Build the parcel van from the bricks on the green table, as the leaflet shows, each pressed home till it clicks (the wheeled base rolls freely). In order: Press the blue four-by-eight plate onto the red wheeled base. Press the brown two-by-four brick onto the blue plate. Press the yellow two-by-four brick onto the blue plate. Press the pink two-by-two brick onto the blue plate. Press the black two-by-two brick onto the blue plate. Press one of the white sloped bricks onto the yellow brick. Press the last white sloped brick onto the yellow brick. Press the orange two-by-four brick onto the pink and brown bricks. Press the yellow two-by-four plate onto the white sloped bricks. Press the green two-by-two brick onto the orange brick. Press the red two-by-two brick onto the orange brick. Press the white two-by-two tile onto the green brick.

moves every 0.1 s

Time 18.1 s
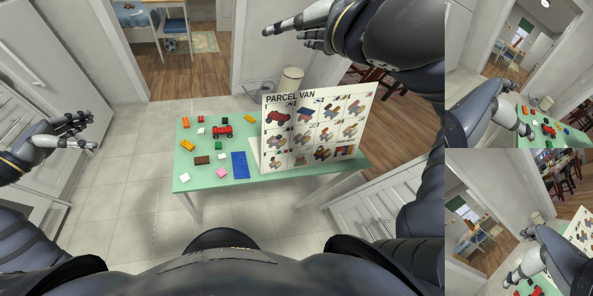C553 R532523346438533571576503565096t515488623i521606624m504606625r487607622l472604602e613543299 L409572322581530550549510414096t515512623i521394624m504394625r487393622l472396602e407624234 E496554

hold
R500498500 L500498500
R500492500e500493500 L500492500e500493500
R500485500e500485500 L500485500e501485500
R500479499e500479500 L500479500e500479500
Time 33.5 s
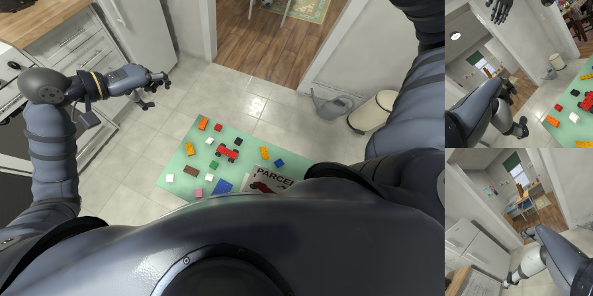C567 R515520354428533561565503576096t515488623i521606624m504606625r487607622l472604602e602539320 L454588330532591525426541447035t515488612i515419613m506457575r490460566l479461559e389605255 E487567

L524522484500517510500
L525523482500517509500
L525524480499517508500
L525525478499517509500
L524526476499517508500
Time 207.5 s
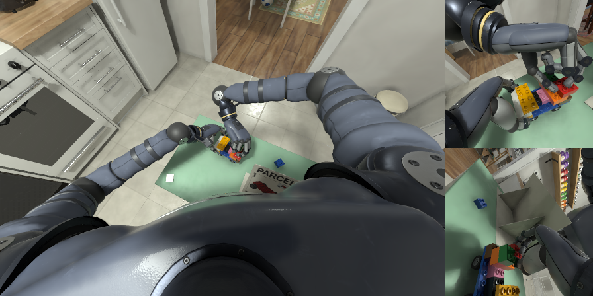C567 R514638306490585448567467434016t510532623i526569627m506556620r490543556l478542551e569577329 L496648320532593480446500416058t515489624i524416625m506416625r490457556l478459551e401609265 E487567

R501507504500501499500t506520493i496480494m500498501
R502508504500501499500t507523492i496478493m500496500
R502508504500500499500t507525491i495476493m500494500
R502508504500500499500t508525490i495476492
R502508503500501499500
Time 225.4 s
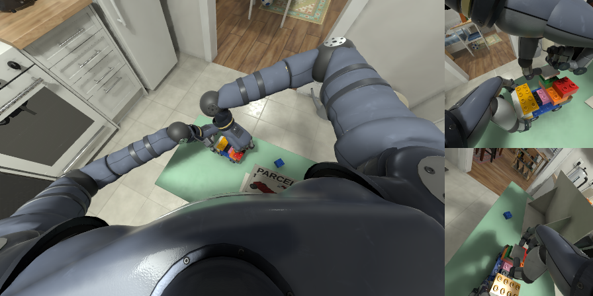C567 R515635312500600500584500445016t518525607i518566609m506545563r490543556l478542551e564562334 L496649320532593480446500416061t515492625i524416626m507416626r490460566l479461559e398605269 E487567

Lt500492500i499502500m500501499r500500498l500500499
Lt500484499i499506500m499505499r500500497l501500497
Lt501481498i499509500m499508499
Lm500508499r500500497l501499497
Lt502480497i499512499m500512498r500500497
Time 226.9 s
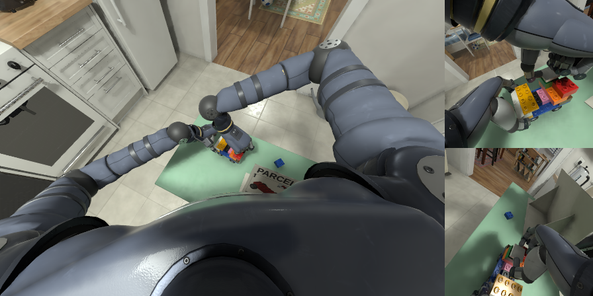C567 R516637312503600503584499446016t518525607i518566609m506545563r490543556l478542551e563563334 L496649320532593480446500416058t515489624i523416625m506416625r490458556l478459551e398605269 E487567

R500503500t500506498i501491496
R500502500t500502499i500497499
Rt500499500i500501500
Rt500497500i500503500
Rt500496500i500504500
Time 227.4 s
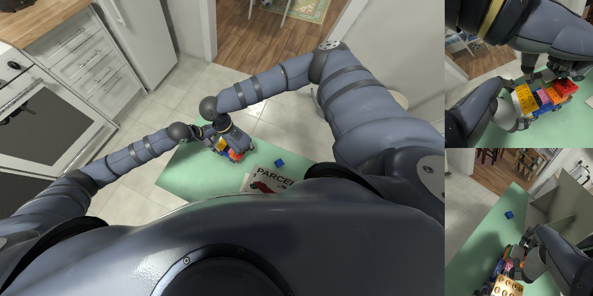C567 R516638312502600503584500446018t518523607i518568608m506545563r490543556l478542551e563563334 L496649320532593480446500416058t515489624i523416625m506416625r490458556l478459551e398605269 E487567

Rt500498500i500505500m500500502r500499501l500499501
Rt499500499i499503499m500499506r500499502
Rr500498506l501498505
R500499500m500500506r500499504l501499504
R500495500498500502500m500500506r500499507
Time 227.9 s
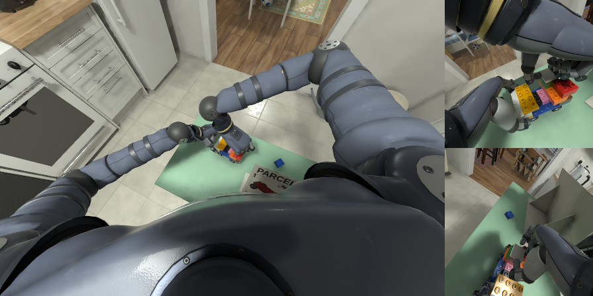C567 R516637312502600503584500446021t517522606i517572608m506544570r490541561l479540555e563563334 L496649320532593480446500416058t515489624i523416625m506416625r490458556l478459551e398605269 E487567

R500492500497500503500t500505500i500495500m500500505r500499505l500500505
Rt501509500i501494500
R500498499t500503499i500497499r500500501l500500502
Rt500501500i500497500r500500501l501500501
Rt500501500i500495500
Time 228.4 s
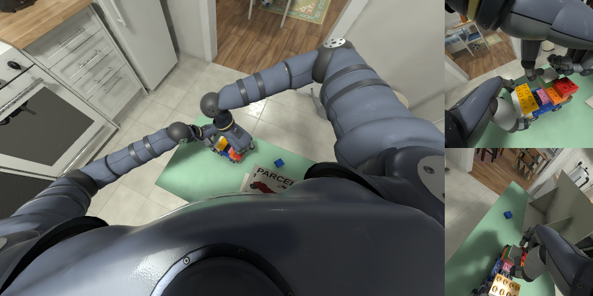C567 R515635312500600500584500446013t517527606i517566607m506544574r490540566l479539559e565562334 L496649320532593480446500416058t515489624i523416625m506416625r490458556l478459551e398605269 E487567

Ri500496501
Rt500503500i500496500
Rt500503500
Rt500503500i500498500
Rt500501499i500497499r500500499
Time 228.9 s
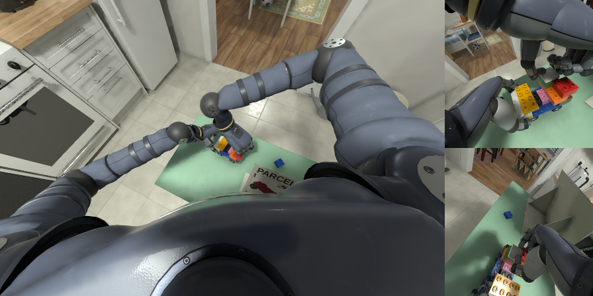C567 R515635312500600500584500446006t517531606i518562608m506544574r490540566l479539560e564562334 L496649320532593480446500416058t515489624i523416625m506416625r490458556l478459551e398605269 E487567

Rt501504497i501493497m500500497r500500497l500500498
Rt500500499i500498499m500500501r500500499l500499500
Rt501504499i501497499m500500499r500500499l500500499
R500502500t500499502i499504502m500500502r500500502l500500501
R500504500
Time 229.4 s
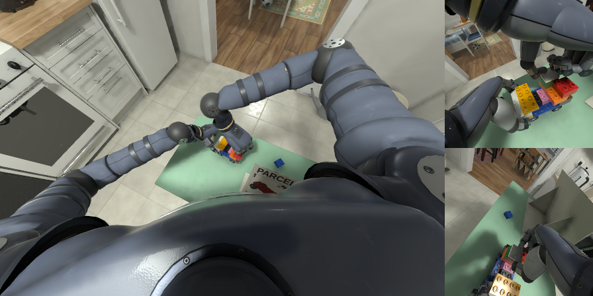C567 R515636312500600500584500446001t518535605i519558607m506543573r490540565l479539559e564563334 L496649320532593480446500416058t515489624i523416625m506416625r490458556l478459551e398605269 E487567

R500504500r500500501
R499502500 Lt500479497i500511499m500510498r500499499l500500499
hold
R500500499
R501500498
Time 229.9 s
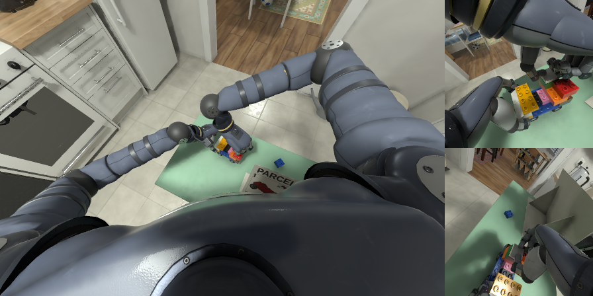C567 R515637311500600500584500446004t518533606i518561608m506543574r490540566l478539559e564563334 L496649320532593480446500416058t515489624i524416625m507416625r490457556l478458551e398605269 E487567

hold
R502500499
R502500500
R501500501
R500500502
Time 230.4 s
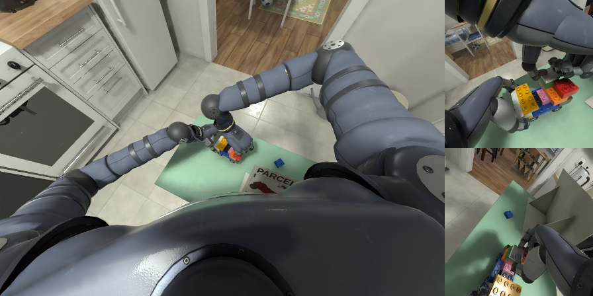C567 R516637311500600500584500446004t518533606i518561608m506543574r490540566l478539559e565563334 L496649320532593480446500416058t515489624i524416625m507416625r490457556l478458551e398605269 E487567

R499500502
hold
R499500500 Lt502479497
R499501499
R500502499
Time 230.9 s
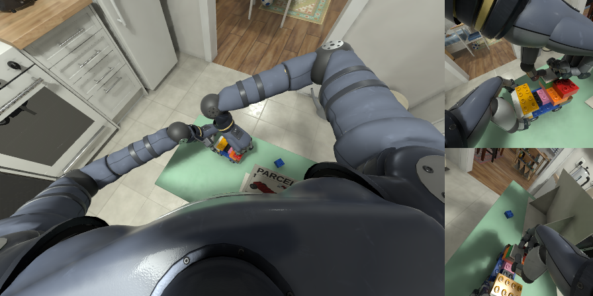C567 R515637312500600500584500446004t518533606i518561608m506543574r490540566l478539559e564563334 L496649320532593480446500416058t515489624i524416625m507416625r490457556l478458551e398605269 E487567

R500504499
R500505499
R500506499
R500507500
R500506500
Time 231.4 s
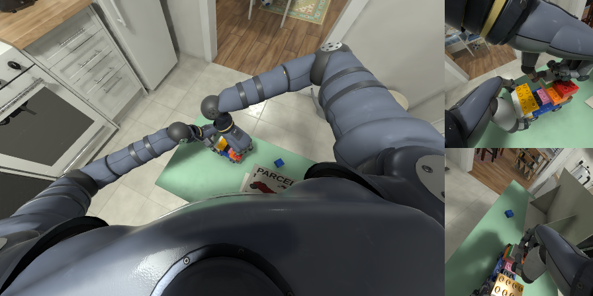C567 R516638312500600500584500446004t518533606i518561607m506543574r490540566l478539559e564564334 L496649320532593480446500416058t515489624i524416625m507416625r490457556l478458551e398605269 E487567

hold
hold
R500502500i500501502
R500499500t499499502
R500496500
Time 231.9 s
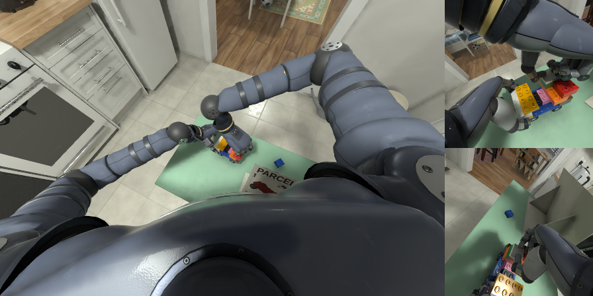C567 R515638312500600500584500446005t517532607i518561608m506543574r490540566l478539559e564564334 L496649320532593480446500416058t515489624i524416625m507416625r490457556l478459551e398605269 E487567

R500494500i499501502
Rt500500499i499500500
Ri500499499
hold
hold
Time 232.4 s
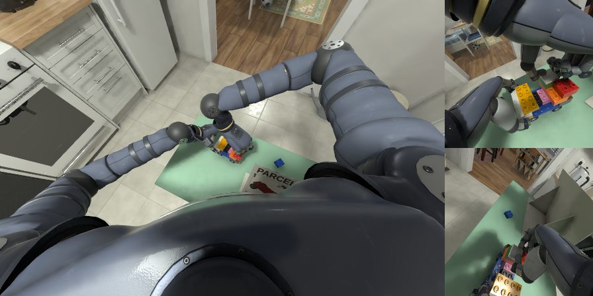C567 R515637312500600500584500446005t517532606i518561608m506543574r490540566l478539559e564563334 L496649320532593480446500416058t515489624i524416625m507416625r490457556l478458551e398605269 E487567

hold
Lt501485499i499508500m499507499
Lt500496500i500502500m500502500
Lt500501500i500499500m500499500
Lt500502500i500498500m500498500
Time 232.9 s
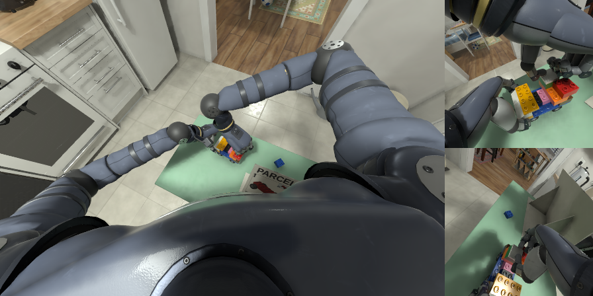C567 R515637312500600500584500446005t517532606i518561608m506543574r490540566l478539559e564563334 L496649320532593480446500416062t515492624i524415625m507415625r490457556l478458551e398605269 E487567

Lt500503500i500497500m500497500
Lt500505500i500496500m500496500
Lt500508500i500493500m500493500r500501502l500501501
Lr500502506l501502505
Lr500501505l501501504
Lt500501500r500501507l501501506
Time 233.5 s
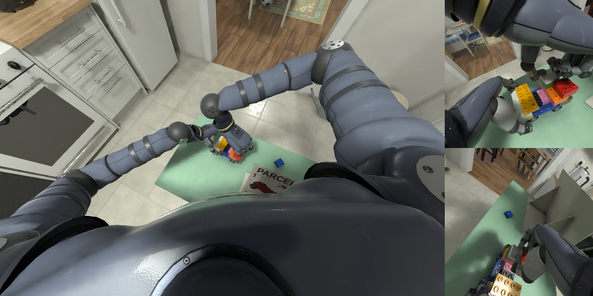C567 R515637312500600500584500446005t517532606i518561608m506543574r490540566l478539559e564563334 L496648320532593480446500416078t515500624i524407626m507407625r490459560l478460554e398605269 E487567

R500498500t500495501i499505500 L500498500
R500491500t499488501i498514500 L500491500r500501504l500501504
R502483501t498483505i497521506 L500481500t500501500i500499500m500499500r500500502l500500502
R507475504502500501500t498482512i497523517 L500470500
R514472509505500503500t499479516i499517515e522477499 L497463501502500500500e493486510
